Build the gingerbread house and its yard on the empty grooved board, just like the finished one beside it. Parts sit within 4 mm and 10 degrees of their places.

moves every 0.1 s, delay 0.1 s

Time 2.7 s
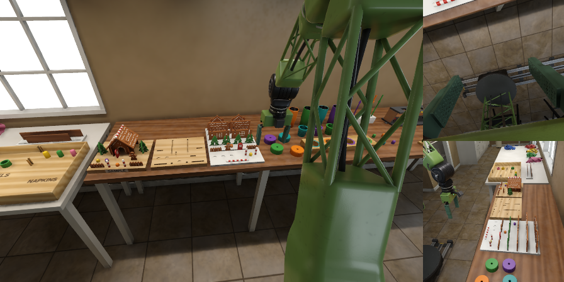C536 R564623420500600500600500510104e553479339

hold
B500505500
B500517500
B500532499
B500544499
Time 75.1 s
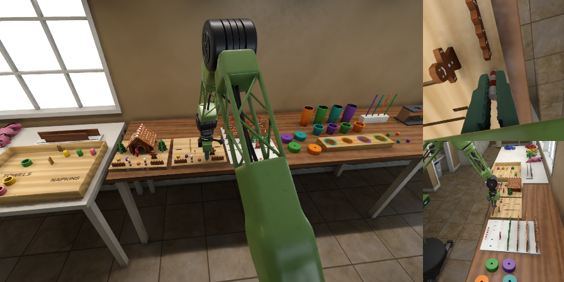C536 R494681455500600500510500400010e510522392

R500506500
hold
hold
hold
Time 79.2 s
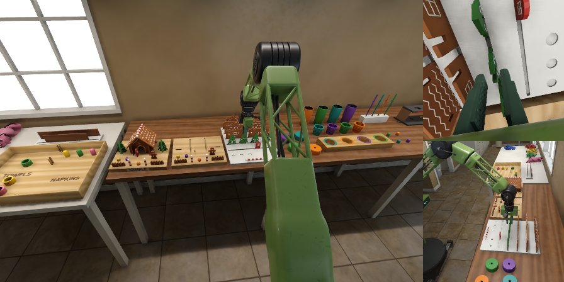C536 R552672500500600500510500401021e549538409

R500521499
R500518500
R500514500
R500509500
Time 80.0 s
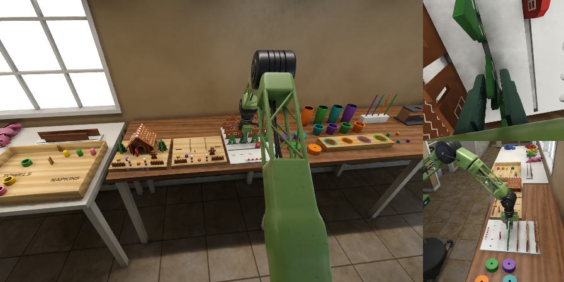C536 R552683500500600500510500401021e549544412

hold
hold
hold
hold
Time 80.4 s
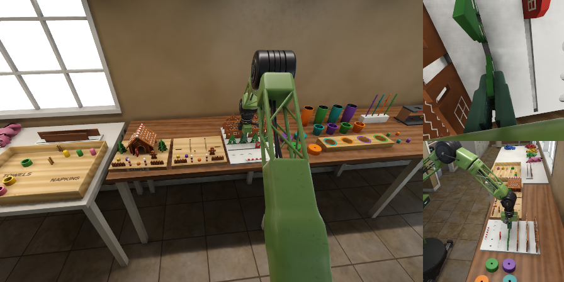C536 R552683500500600500510500401007e549544412

hold
R500492500
R500484500
R499474500
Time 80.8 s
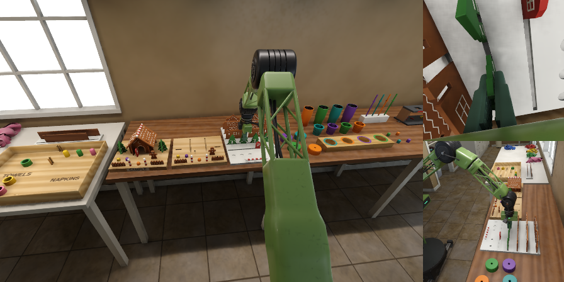C536 R552681500500600500510500401006e549544412

R497468500
R492460498
R486457497
R476459495
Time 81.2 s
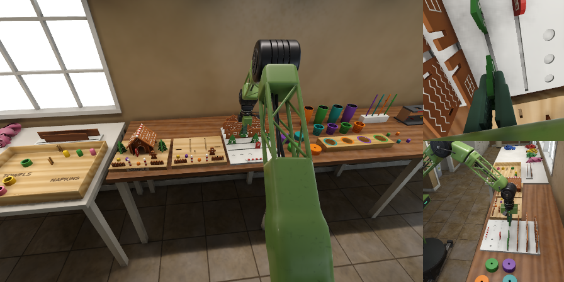C536 R550666499500600500510500400006e548536407

R466466494
R457478492
R451490491
R449502490
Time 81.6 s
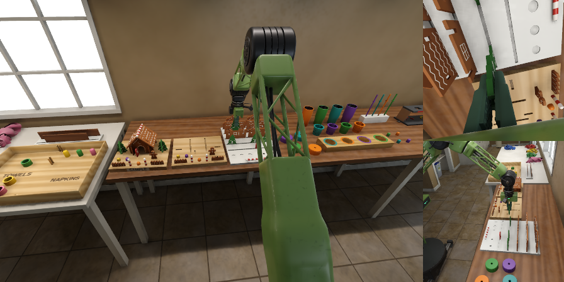C536 R534654497500600500510500400006e539527401

R450508490
R450511491
R450513491
R450514490
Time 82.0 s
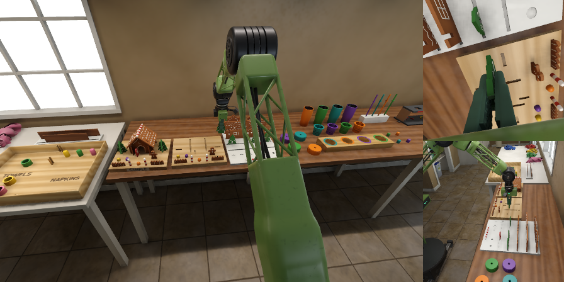C536 R512657493500600500510500400006e527527399

R450513490
R450513490
R450513491
R450513491
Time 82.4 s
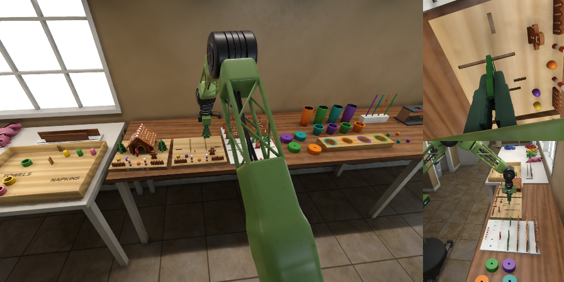C536 R490663488501600500510500400006e513530399

R450513491
R451514491
R453514490
R457512491
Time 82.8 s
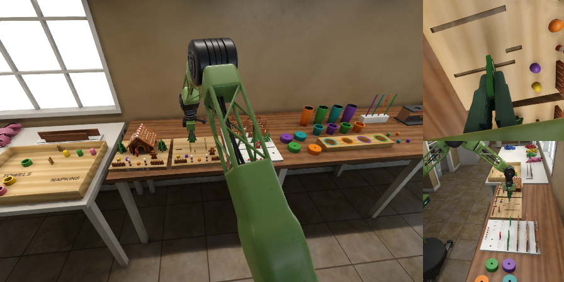C536 R469669485501600500510500400006e500534399

R463512493
R470512494
R476511495
R484509497
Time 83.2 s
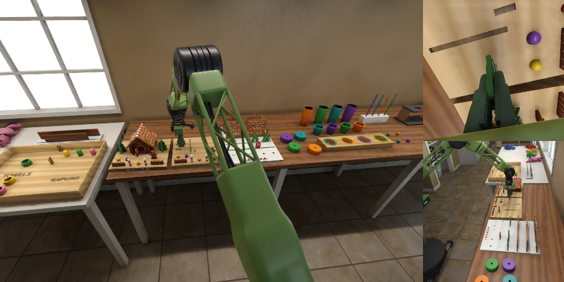C536 R454674482500600500510500401006e489539398

R492509499
hold
hold
R500500500
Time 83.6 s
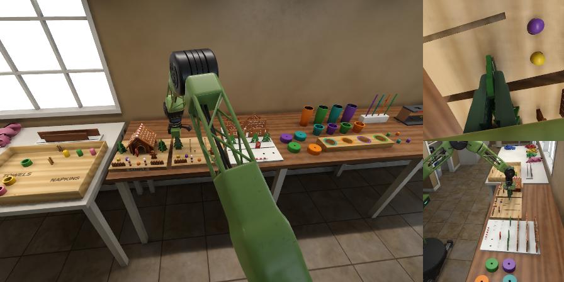C536 R451677481500600500510500401006e486541399

hold
hold
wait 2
R500501499
R500503499
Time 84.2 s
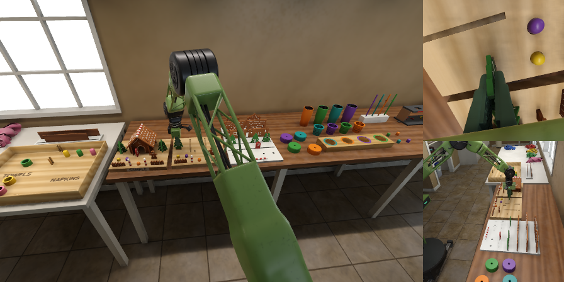C536 R450677481500600500510500401006e486541399

R500505500
R500506500
R500505500
R500505500
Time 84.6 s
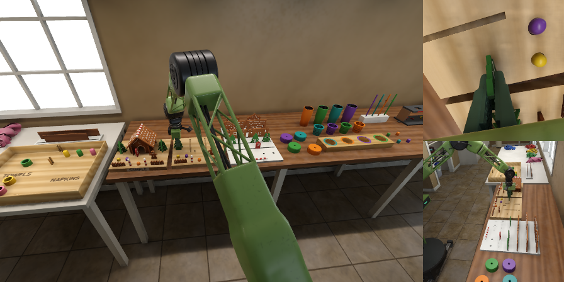C536 R451679481500600500510500401006e486542399

R500504500
hold
hold
hold
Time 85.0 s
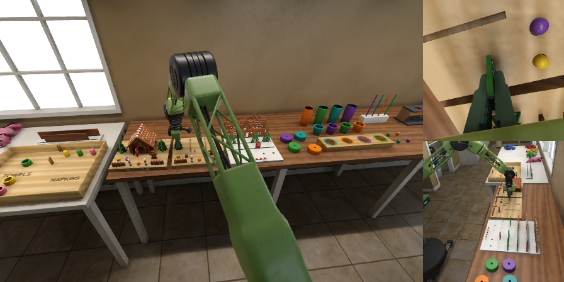C536 R450680481500600500510500401006e486543400

hold
R500500500500500500515
hold
hold
hold
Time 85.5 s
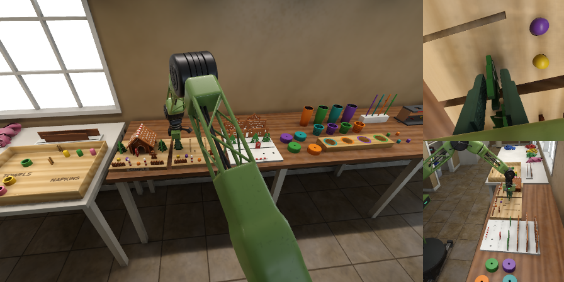C536 R450680481500600500510500401022e486543400

hold
hold
hold
hold
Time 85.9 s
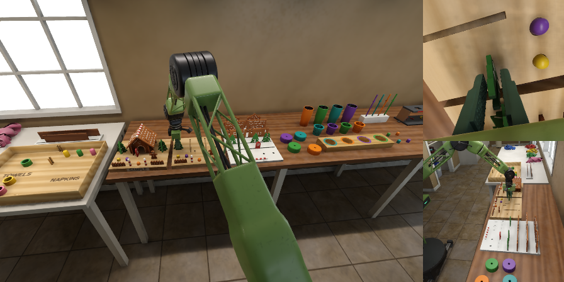C536 R450680481500600500510500401022e486543400

hold
hold
hold
hold
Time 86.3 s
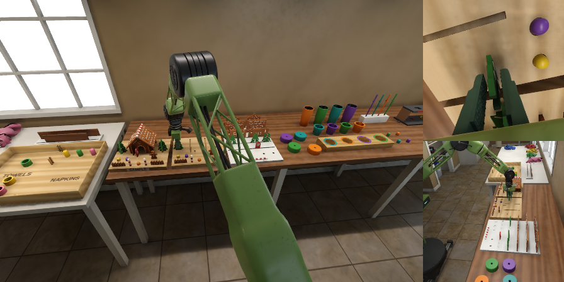C536 R450680481500600500510500401022e486543400

hold
R500492500
R500484500
R500474500
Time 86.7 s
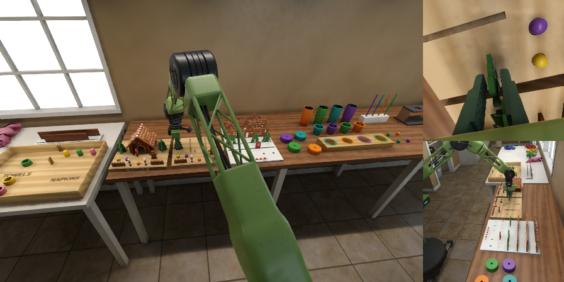C536 R451678481500600500510500401022e486542399

R502470501
R517470503
R533475506
R546486508
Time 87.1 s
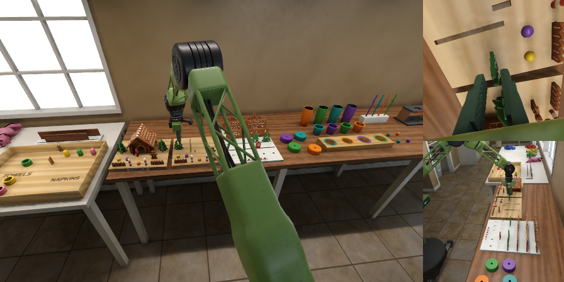C536 R455666482500600500510500401022e489535396

R550494508
R553498509
R553500509
R553501509
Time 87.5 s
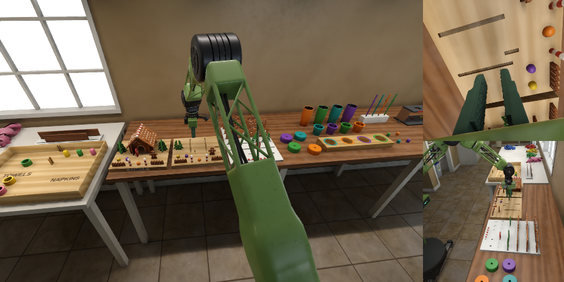C536 R477663485500600500510500401022e502531397

R552502509
R553502509
R553502509
R553501509
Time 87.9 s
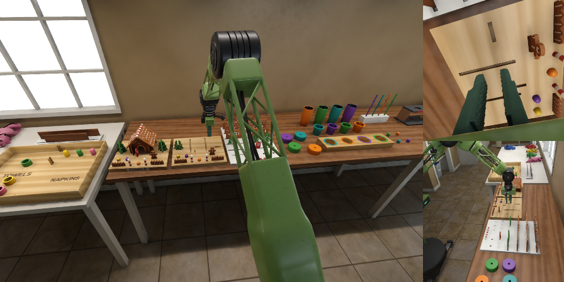C536 R500664489500600500510500401022e516530399

R552502509
R552502509
R552502509
R553502509
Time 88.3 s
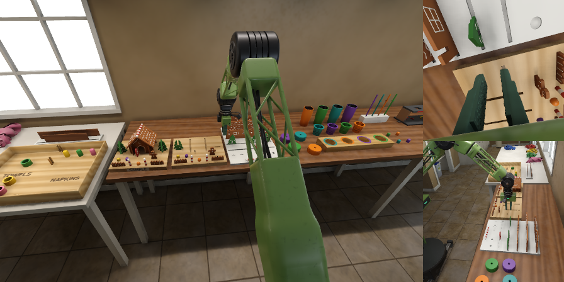C536 R523665493500600500510500401022e529530402

R553502509
R552502509
R552502509
R553502509
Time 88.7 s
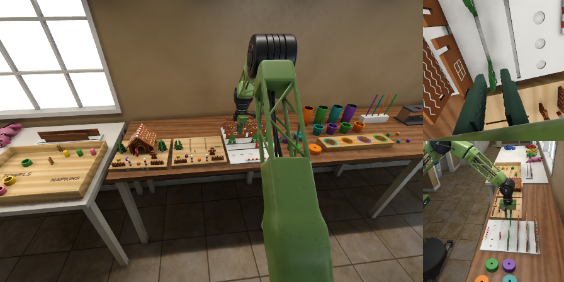C536 R545665497500600500510500401022e543532404

R553502509
R552502509
R550503509
R546503508
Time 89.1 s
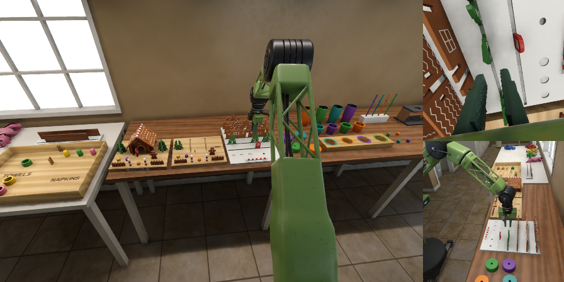C536 R568666500500600500510500401022e557536406

R541504507
R533503506
R527504505
R519505503
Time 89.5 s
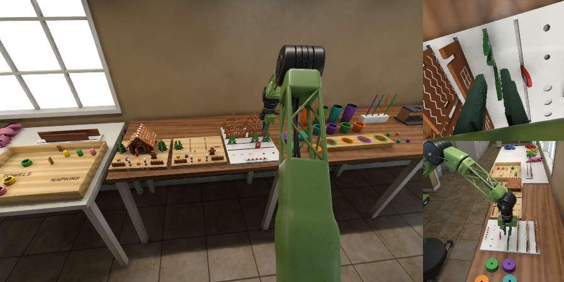C536 R585668503500600500510500401022e567540408

R513506502
R506503501
hold
hold
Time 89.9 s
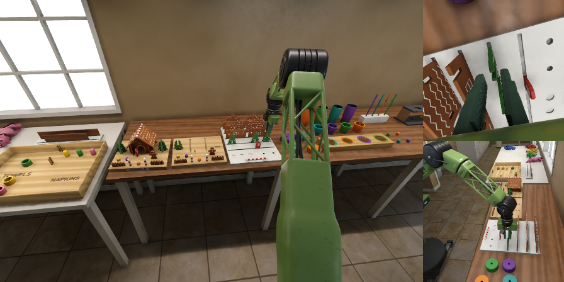C536 R589670504500600500510500401022e571543409

hold
R500506500
R500511500
R500518501
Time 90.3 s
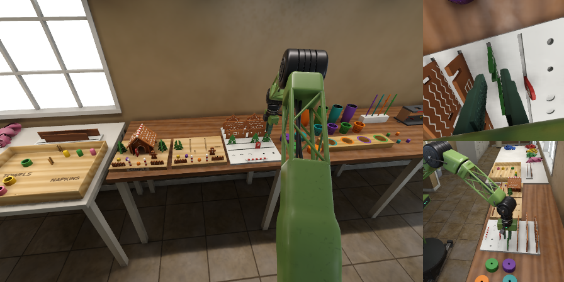C536 R589671504500600500510500401022e571543409

R499521500
R499522500
R500519500
R500514500
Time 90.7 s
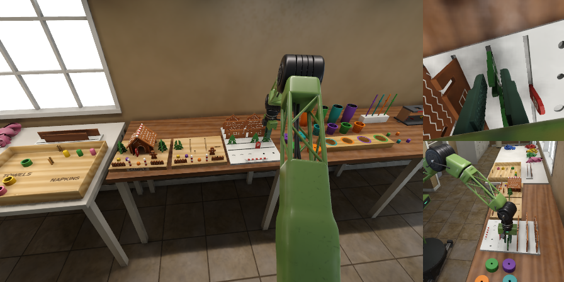C536 R589680504500600500510500401022e572548412

R500510500
R500505500
hold
R500500500500500500478
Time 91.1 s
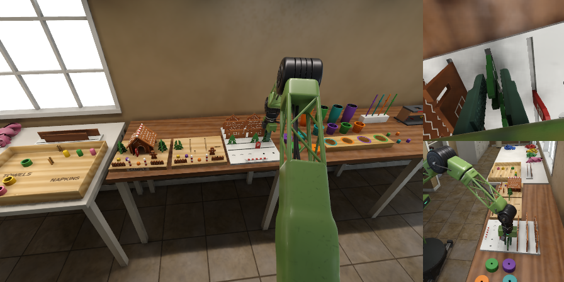C536 R589683504500600500510500401022e572550413

hold
hold
hold
hold
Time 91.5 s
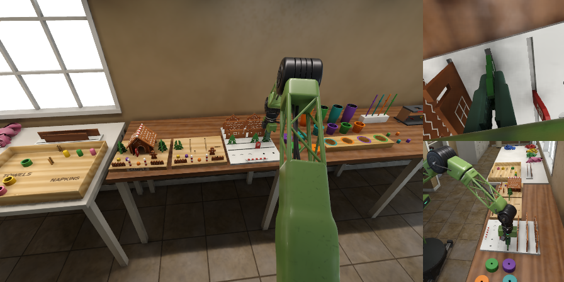C536 R589683504500600500510500401007e572550413

hold
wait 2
R500493500
R500484500
R499474499
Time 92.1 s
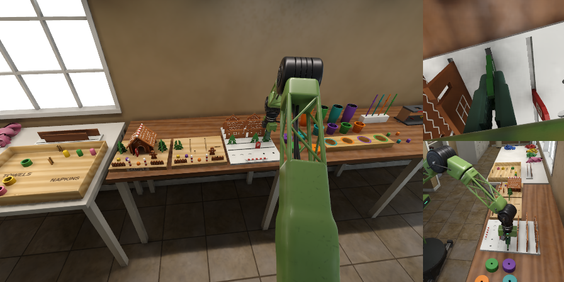C536 R589681504500600500510500401006e572550413

R496468499
R488461498
R479458496
R468463493
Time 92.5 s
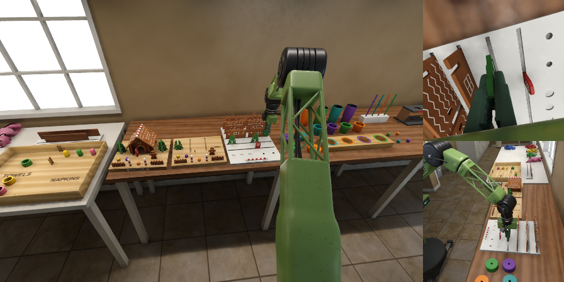C536 R586667503500600500510500401006e570542409

R459472490
R451484489
R449492489
R448499489
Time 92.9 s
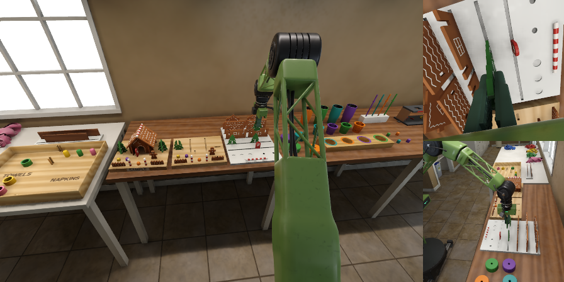C536 R567656499501600500510500401006e559531403

R448503489
R448504489
R448506489
R448507488
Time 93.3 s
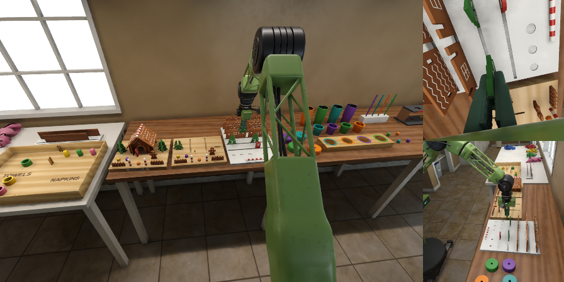C536 R545657495501600500510500401006e546527401

R449508488
R450512489
R453516490
R460520491
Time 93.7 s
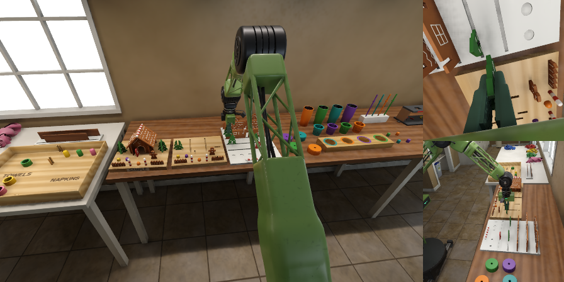C536 R523662490501600500510500401006e533527400

R468523493
R479525496
R487524497
R495519498
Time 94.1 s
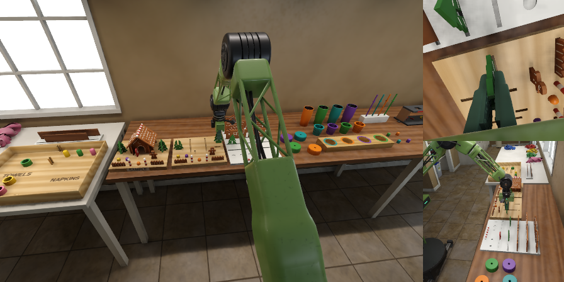C536 R511672487500600500510500401006e524531402

R498514499
R500507500
hold
hold
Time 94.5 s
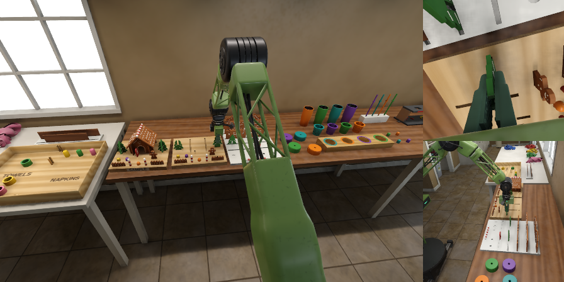C536 R510677487500600500510500401006e522534404

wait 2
R500500501
R499501501
R500503501
R500505500
R500506500
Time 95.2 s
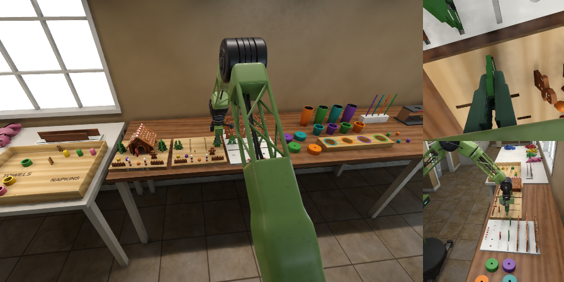C536 R510677487500600500510500401006e522535404

R500506500
R500506500
R500504500
hold
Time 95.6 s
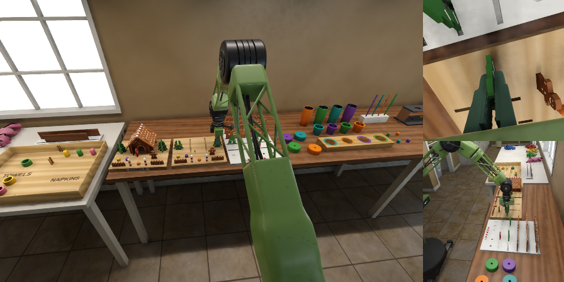C536 R510680487500600500510500401006e522536405

hold
hold
hold
R500500500500500500515
